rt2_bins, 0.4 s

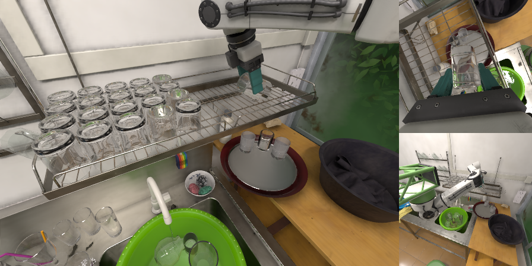R 957 -102 817, 1 -40 -92, -100 0 -2, 59. Base. Head -15 38. Camera 526 172 1014, 76 -21 -62, -26 -97 0

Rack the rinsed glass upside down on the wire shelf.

0 141 143 136 182 124 106 121 128 128 128 128 128
